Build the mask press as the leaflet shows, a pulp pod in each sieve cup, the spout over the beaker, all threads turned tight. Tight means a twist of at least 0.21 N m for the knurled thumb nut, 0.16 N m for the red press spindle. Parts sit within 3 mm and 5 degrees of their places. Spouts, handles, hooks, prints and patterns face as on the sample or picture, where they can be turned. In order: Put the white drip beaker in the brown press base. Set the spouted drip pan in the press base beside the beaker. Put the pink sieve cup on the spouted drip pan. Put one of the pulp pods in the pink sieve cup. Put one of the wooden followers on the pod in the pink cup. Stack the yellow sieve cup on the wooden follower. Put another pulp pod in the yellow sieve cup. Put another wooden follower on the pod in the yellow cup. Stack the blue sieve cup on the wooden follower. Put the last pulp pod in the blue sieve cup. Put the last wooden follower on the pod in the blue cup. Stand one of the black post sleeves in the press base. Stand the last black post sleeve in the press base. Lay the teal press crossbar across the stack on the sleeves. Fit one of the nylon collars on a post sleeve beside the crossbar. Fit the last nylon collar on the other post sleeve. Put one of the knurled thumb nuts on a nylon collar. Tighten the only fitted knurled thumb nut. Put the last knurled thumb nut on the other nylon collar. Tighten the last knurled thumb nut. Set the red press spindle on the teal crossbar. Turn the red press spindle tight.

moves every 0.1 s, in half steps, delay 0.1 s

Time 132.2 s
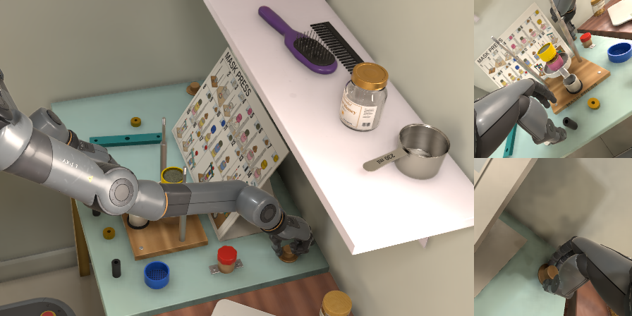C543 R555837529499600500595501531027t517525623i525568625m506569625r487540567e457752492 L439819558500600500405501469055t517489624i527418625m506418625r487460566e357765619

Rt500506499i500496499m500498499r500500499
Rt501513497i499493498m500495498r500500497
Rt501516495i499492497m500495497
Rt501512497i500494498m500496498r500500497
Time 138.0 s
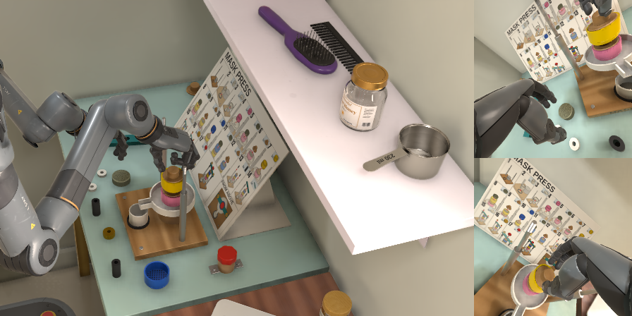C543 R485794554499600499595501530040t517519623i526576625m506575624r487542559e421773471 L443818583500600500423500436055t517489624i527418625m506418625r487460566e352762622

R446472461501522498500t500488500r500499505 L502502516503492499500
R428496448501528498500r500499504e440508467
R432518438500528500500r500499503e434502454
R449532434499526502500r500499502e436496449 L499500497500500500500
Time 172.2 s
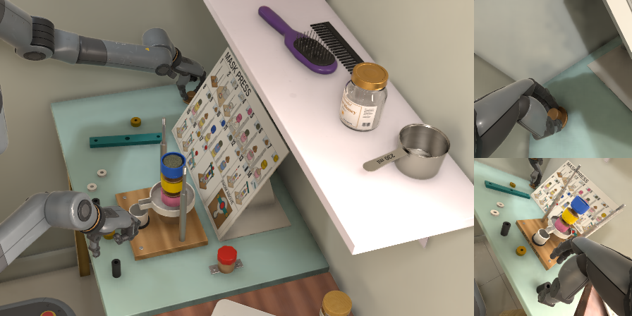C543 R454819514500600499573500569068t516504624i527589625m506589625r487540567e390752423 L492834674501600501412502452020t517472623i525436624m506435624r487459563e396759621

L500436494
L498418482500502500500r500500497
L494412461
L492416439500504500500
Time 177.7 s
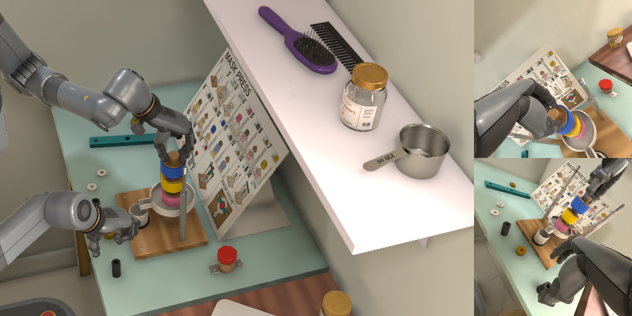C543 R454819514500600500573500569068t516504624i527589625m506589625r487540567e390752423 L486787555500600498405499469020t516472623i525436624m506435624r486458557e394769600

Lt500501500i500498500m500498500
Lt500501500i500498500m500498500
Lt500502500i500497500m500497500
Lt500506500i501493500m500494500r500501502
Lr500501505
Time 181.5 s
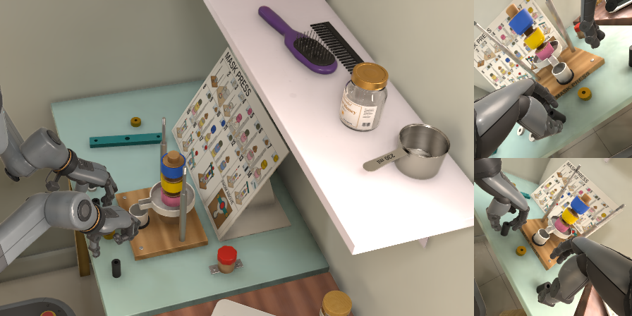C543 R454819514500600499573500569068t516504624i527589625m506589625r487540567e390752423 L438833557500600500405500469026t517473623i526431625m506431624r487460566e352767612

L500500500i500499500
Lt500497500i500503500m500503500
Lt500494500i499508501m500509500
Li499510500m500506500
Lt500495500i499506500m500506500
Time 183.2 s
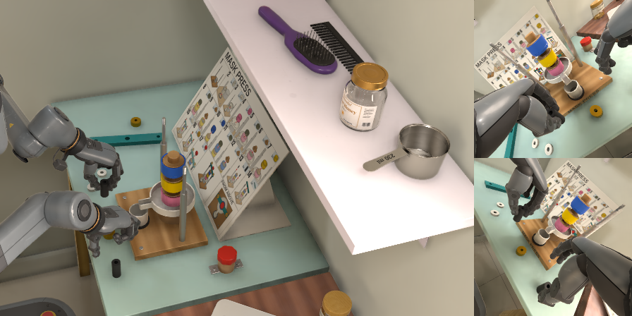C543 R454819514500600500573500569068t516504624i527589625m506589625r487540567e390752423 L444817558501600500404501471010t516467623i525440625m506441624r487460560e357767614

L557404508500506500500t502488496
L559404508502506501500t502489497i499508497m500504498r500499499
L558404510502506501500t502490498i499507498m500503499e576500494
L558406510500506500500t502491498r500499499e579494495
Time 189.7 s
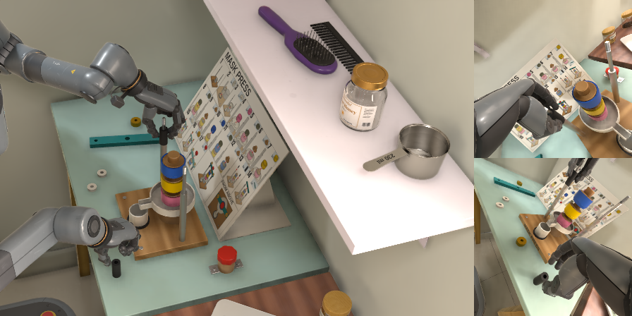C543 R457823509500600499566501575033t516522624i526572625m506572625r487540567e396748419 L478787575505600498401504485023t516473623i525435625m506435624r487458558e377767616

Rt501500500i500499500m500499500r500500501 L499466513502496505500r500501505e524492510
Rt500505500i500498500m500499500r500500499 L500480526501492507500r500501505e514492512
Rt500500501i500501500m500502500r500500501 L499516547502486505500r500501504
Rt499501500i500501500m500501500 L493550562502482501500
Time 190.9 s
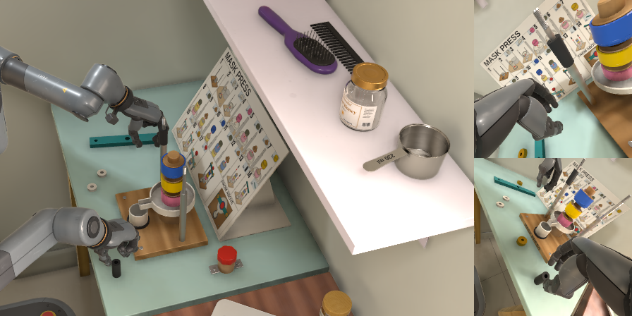C543 R457824509500600499566501575028t516524623i526570625m506570624r487540567e396748419 L467814594501600500405501469028t516475623i526431625m506431625r487460567e358766618

L500524500
hold
hold
hold
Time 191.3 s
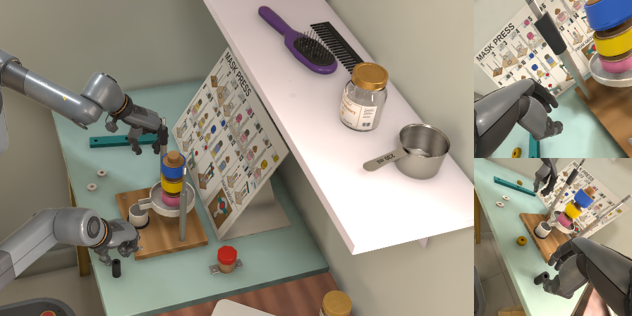C543 R457824509500600499566501575028t516524623i526570625m506570624r487540567e396748419 L467819594501600500405501469028t516475623i526431625m506431625r487460567e358766617

R500512500
R500522500
R500528500
R499528502501500498500
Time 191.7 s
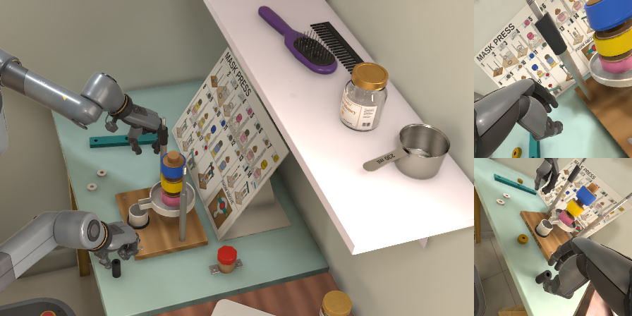C543 R457827509500600499567501575028t516524623i526570625m506570624r487540567e396749420 L467819594501600500405501469028t516475623i526431625m506431625r487460567e358766617

R500528500
R500524500
R500514500
hold
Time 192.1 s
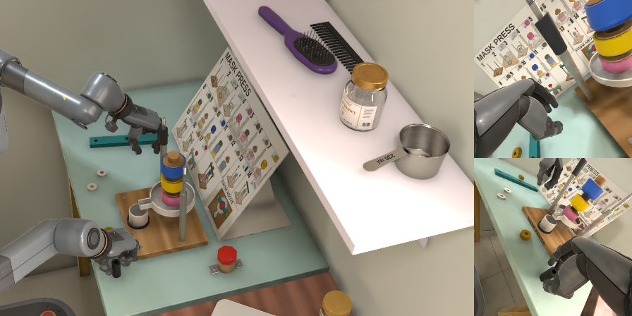C543 R456832509500600499567500575028t516524623i526570625m506570624r487540567e394751422 L467819594501600500405501469028t516475623i526431625m506431625r487460567e358766617

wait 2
Rt500505500i499494500m500495500
Rt500510500i499490500m500489500
Rt501506499i500497499m500498499r500500499
Rt501500500i500498500m500499500r500500501
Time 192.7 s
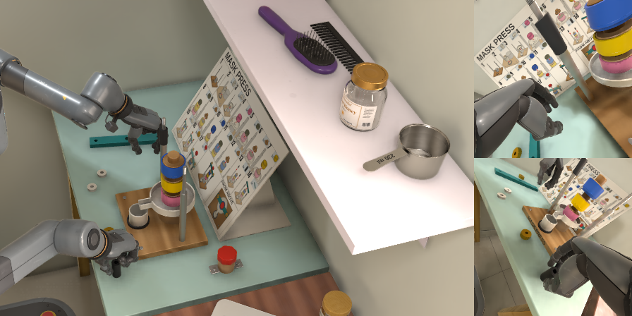C543 R456832509500600499567500575024t516526623i525567625m506567624r487540567e394752422 L467819594501600500405501469028t516475623i526431625m506431625r487460567e358766617

Rt500499500i500499500m500497500r500500501
Rt500506499i500495500m500495500r500500499
Rt501516495i499491497m500492497r500500497
Rt500499500i500497500m500498500r500500499
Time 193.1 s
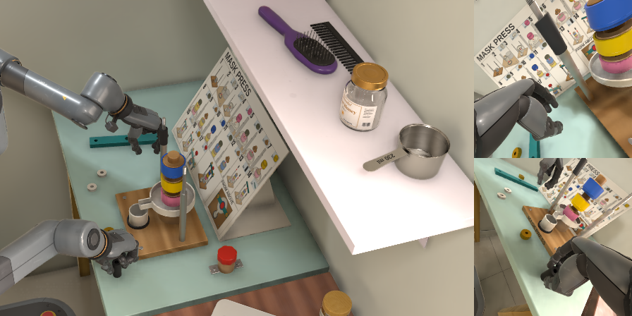C543 R456832509500600499567500575014t517531623i525562625m506561624r487540567e394752422 L467819594501600500405501469028t516475623i526431625m506431625r487460567e358766617

Rt501506499i500495499m500496499
Rt502515495i499491497m500492497r500500498
Rt503525491i499488495m500489495
Rm500490495r500500497
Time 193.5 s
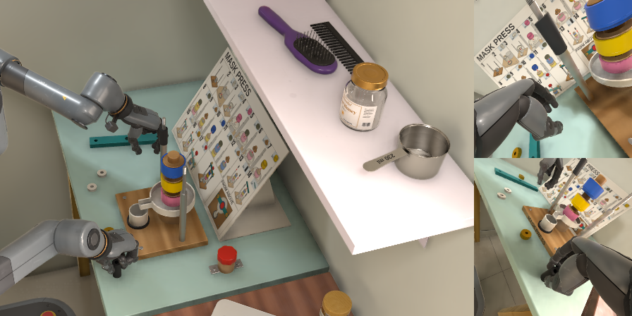C543 R457832509500600499567500575011t517532623i525560625m506559624r487540565e394752422 L467819594501600500405501469028t516475623i526431625m506431625r487460567e358766617

R500490500i499488495m500489495r500500497
R500472500r500500497
R508452501500498500500i499488496
R526434504500496500500t503521492m500490495r500500497
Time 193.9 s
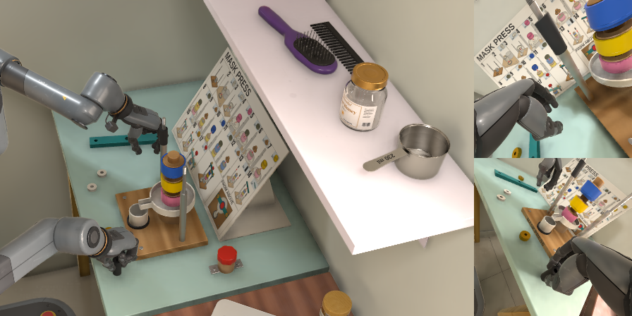C543 R457830509501600500567500575009t516534623i525560624m506559624r487540561e394751421 L467819594501600500405501469028t516475623i526431625m506431625r487460567e358766617

R545422507500494500500t503520493i499489497m500490496
R556418510499492502500t503519493m500491496r500501497
R562418512499492502500t503518494i499490496
R564416513500492500500t503516494i499490496m500492496
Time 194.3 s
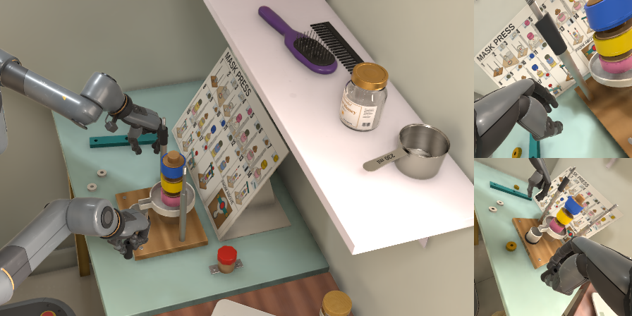C543 R465814510501600500563500577009t516534623i525560625m506559624r487541558e406745417 L467819594501600500405501469028t516475623i526431625m506431625r487460567e358766617

R565416511500492500500t502515495i499491497m500493497r500501499
R565416511500492500500t502514495i499492497r500502499
R564416513500492500500t502515495i499491497
R564418513500492500500t502516495
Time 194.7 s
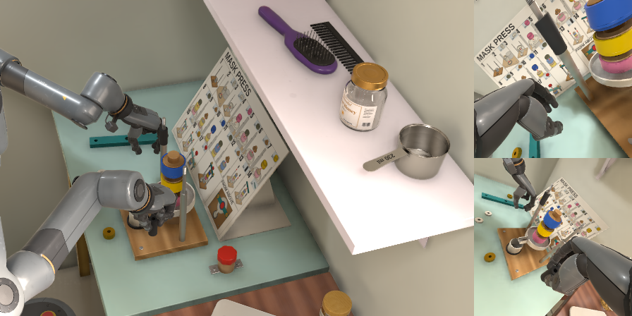C543 R477798513500600500559500581010t517533623i525560625m506559624r487542557e423737415 L467819594501600500405501469028t516475623i526431625m506431625r487460567e358766617

R557418519500492500500
R547420527500494500500t502517494i499490496m500492496
R532422543500494500500
R518426559
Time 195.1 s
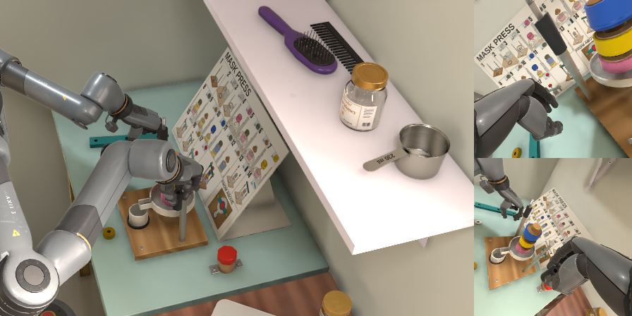C543 R491778517500600500554500584010t517533623i525560624m506559624r486543556e436730417 L467819594501600501405501469028t516475623i526431625m506431625r487460567e358766617

R506434565 L500500500
R501444563t503519494
R498464549t503519493m500491496
R497486529
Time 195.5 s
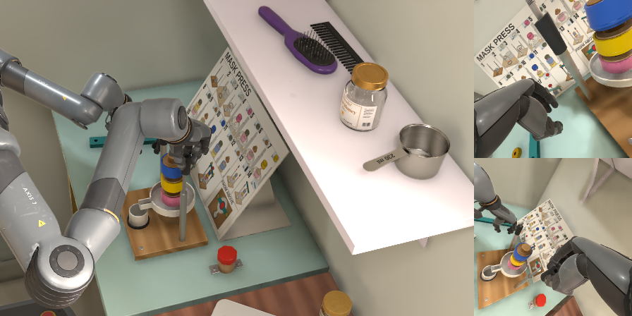C543 R493764530500600500552500585009t517533623i525560624m506559624r486543556e449732426 L467819594501600500405501469028t516475623i526431625m506431625r487460567e358766617

R497506512
R499516504
R500516500
R500508500
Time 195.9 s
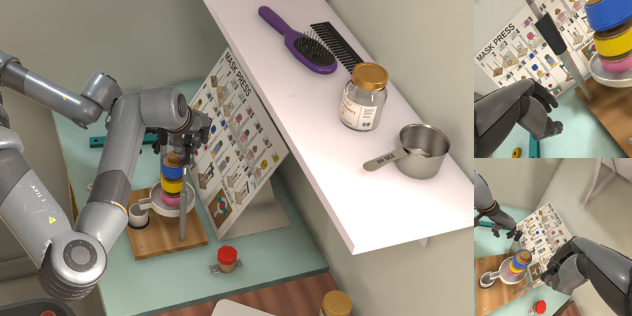C543 R492764534500600500552500585009t517534623i525560624m506559624r486543556e451734430 L467819594501600500405501469028t516475623i526431625m506431625r487460567e358766617

hold
Rt502518494
hold
hold
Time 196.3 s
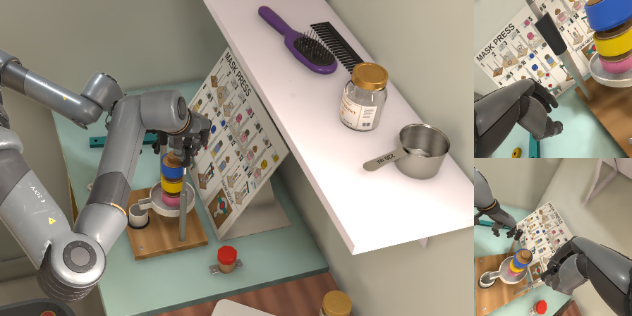C543 R492765534500600500553500585009t517534623i525560624m506559624r486543556e451734430 L467819594501600500405501469028t516475623i526431625m506431625r487460567e358766617

R500504500501500496500
R498506499504500495500
R496508499
R497508497503500497500t502517494i499490497m500492496
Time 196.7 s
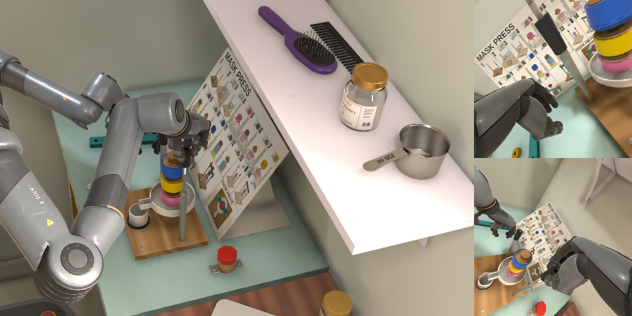C543 R492766535502600501552498585009t517533623i525560624m506559624r486543556e450735429 L467819594501600500405501469028t516475623i526431625m506431625r487460567e358766617

R498508499
R500510500
R502510501
R500510500
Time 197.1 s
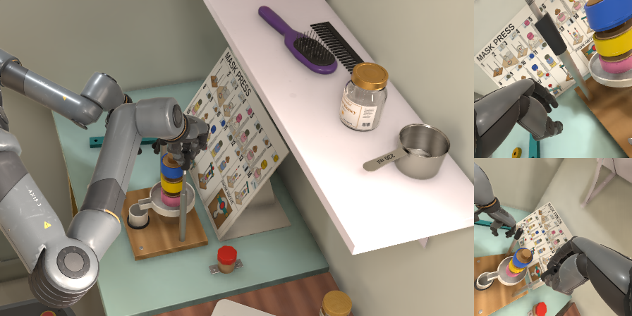C543 R492767534503600503552496585009t517534623i525560625m506559624r486543556e448735428 L467819594501600500405501469028t516475623i526431625m506431625r487460567e358766617

Rt502516495i499491497m500493497
hold
Rt502515495
hold
R500502500
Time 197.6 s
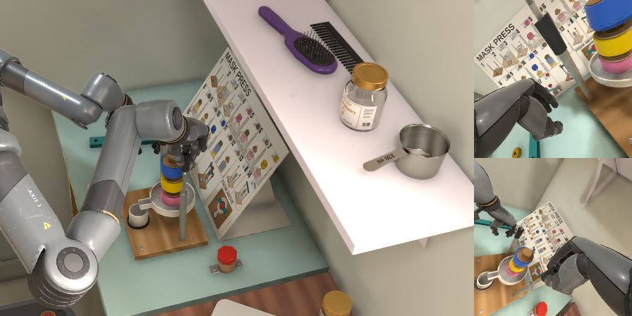C543 R492769534503600503552496585010t517533623i525560625m506559624r486543556e448736428 L467819594501600500405501469028t516475623i526431625m506431625r487460567e358766617

R500512500499500502500
R502522501
R502518501
R502510501
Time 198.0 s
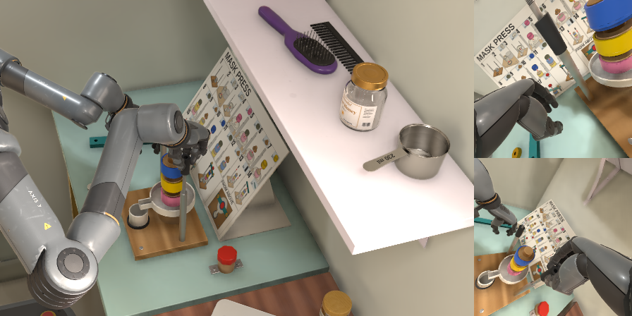C543 R492772534502600503553497585010t517533623i525560625m506559624r486543556e448737429 L467819594501600500405501469028t516475623i526431625m506431625r487460567e358766617

R500504500
R497504501
R498504499
R501504498
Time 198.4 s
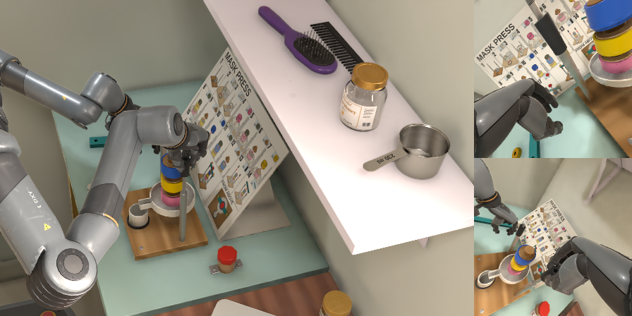C543 R492773534503600502552497585010t517533623i525560625m506559624r486543556e447737429 L467819594501600500405501469028t516475623i526431625m506431625r487460567e358766617

R501514498
R500528500
R500540500
R500548500
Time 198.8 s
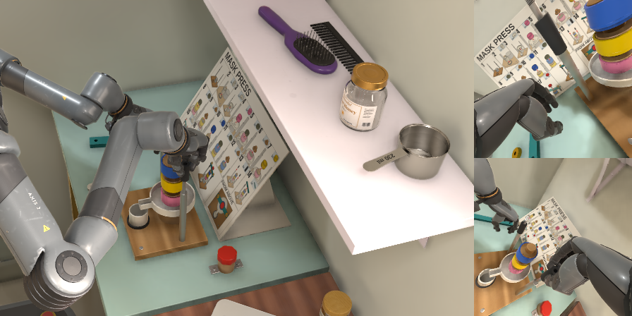C543 R492777534503600502553497585010t517533623i525560625m506559624r486543556e446739429 L467819594501600500405501469028t516475623i526431625m506431625r487460567e358766617

R500546500
R500536500
R500524500
R500516500
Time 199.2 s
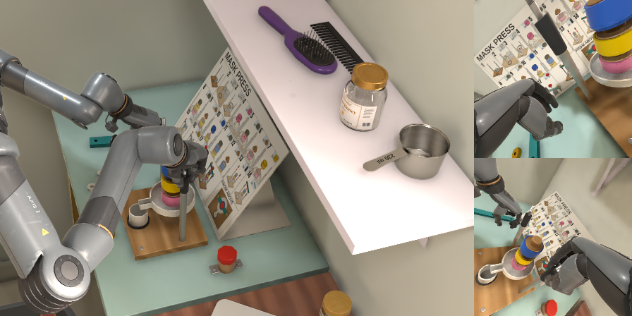C543 R492786534502600502553497585010t517533623i525560625m506559624r486543556e444742429 L467819594501600500405501469028t516475623i526431625m506431625r487460567e358766617

hold
hold
Rt501512497i499493498m500495498 L499486502499498502500t501503500i500498500m500498500
Rt500504499i500498499m500498499 L499476504499494502500t501508500i501493500m500493500
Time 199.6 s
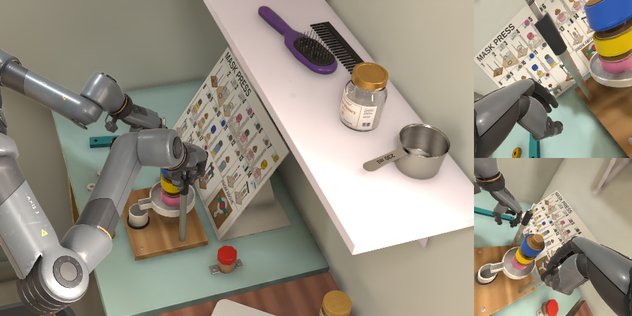C543 R492787534503600503553496585010t517533623i525560625m506559624r486543556e443743430 L467819594501600500405501469028t516475623i526431625m506431625r487460567e358766617

Rt500499500i500501500m500501500 L495482513500482500500m500493500
Rt500499500m500501500 L489498522500472500500t500505500
Rt500498500i500502500m500502500 L485508526502466501500
R500498500t500498500i500502500m500503500 L484512528502462501500
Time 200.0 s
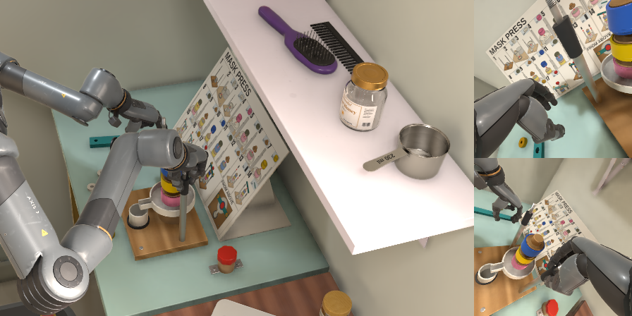C543 R492787534503600502553497585013t517531623i525562625m506560624r486543556e443743430 L465816597501600500411501455042t517483623i526424625m506424625r487460567e357767615

R500480500t500494500i501506500m500507500r500499502 L484512528500460500500
R500456500499500502500t500494500i501507500m500508500r500499505e519476497 L485510526500462500500
R500428500497500501500m500506500r500499505 L484510528500462500500
R497412501497500501500r500499505 L484512528502462501500
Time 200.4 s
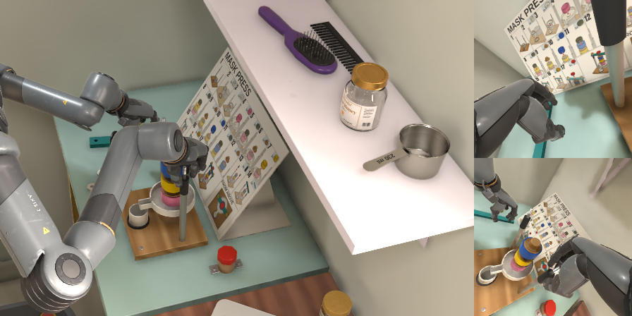C543 R492781534502600502553497585025t516526623i525568625m506568624r487542559e445741429 L462818603501600500427501432043t517483623i526424625m506424625r487460567e355770609

R488424502497502501500r500499505 L484512528502462501500e504506478
R480446503497504503500r500499505 L485510526500462500500e507506481
R469480503499504502500r500499504 L484510528500462500500
R457512504499506502500 L486510529500462500500
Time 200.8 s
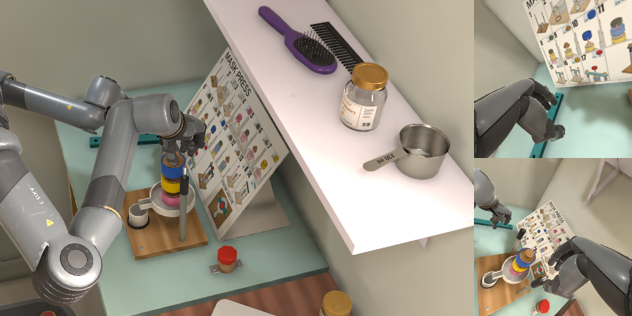C543 R489767535501600500554499584028t516524623i526570625m506569624r487541565e449735429 L459821609501600500449500414043t517483623i526424625m506424625r487460567e356771604

R444546506499510502500 L485510526502462501500
R435570506500510500500 L485510526502462501500
R429584506500510500500 L485512526500462500500
R427586505500512500500 L484510528500462500500
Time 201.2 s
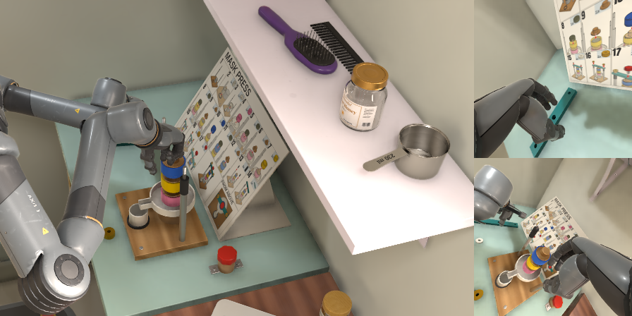C543 R479775535500600500559500581028t516524623i526570625m506569624r487540567e444741429 L456823615501600500472500404043t517483623i526424625m506424625r487460567e358773598

R429588506500512500500 L484510528502464501500
R429588506500510500500 L485512526502464501500
R429588506500510500500 L487512527500464500500
R431588507500512500500 L489514523500468500500e519502495
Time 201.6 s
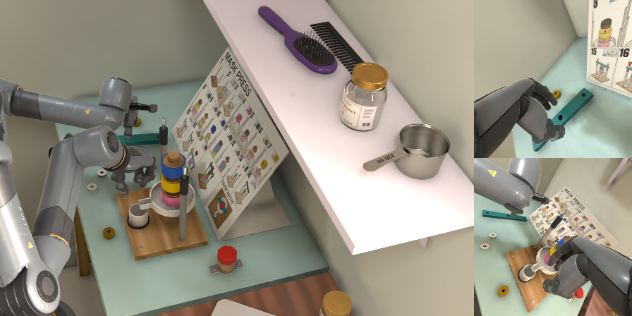C543 R464794537500600500566500575028t516524623i526570625m506569624r487540567e431752430 L453825621501600500500500400043t517483623i526424625m506424625r487460567e361775593

R432584507500512500500 L492522514500480500500e513498510
R437580507500510500500 L494528509500490500500e506498511
R455564506500506500500 L497520503
R474546500e481510505
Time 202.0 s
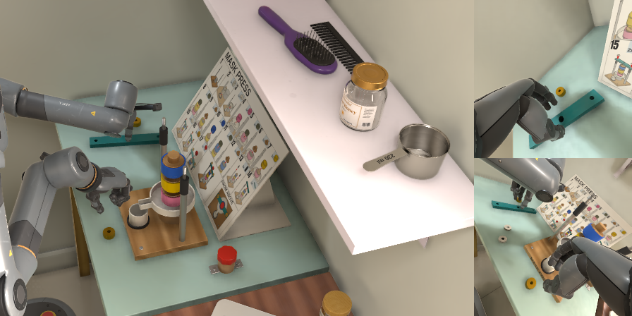C543 R448815538500600499572500569028t516524623i526570625m506569624r487540567e417759432 L451830624501600500517500401043t517483623i526424625m506424625r487460567e364775594

R492524499e495502502
R498508499
hold
hold
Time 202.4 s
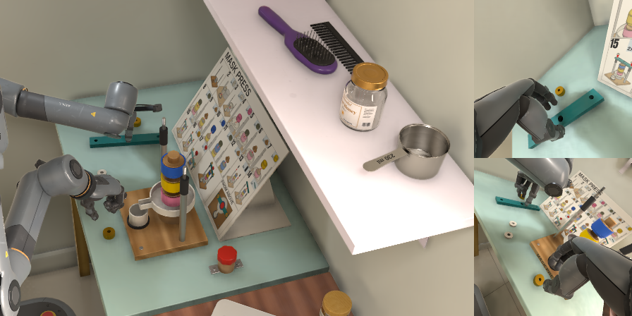C543 R446819538500600499572500569028t516524623i526570625m506569624r487540567e414761433 L451830624501600500517500401043t517483623i526424625m506424625r487460567e364775594

hold
hold
hold
L500508500
L500518500
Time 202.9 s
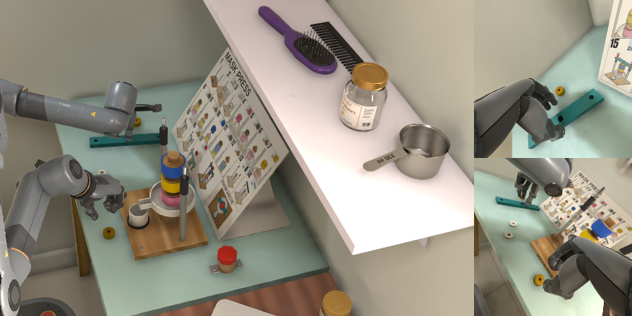C543 R446819538500600499572500569028t516524623i526570625m506569624r487540567e414761433 L451831624501600500517500401043t517483623i526424625m506424625r487460567e364775594

L500524500
L502522501
L502522501
L500518500
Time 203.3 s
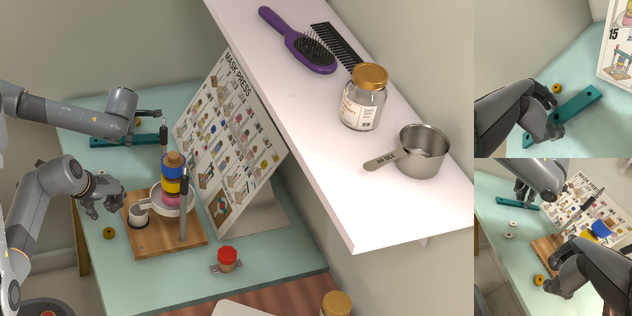C543 R446819538500600499572500569028t516524623i526570625m506569624r487540567e414761433 L451835624501600500517500401043t517483623i526424625m506424625r487460567e365775594

L498512499
R500500500
L500500500
hold
Lt500497500i500504500m500503500
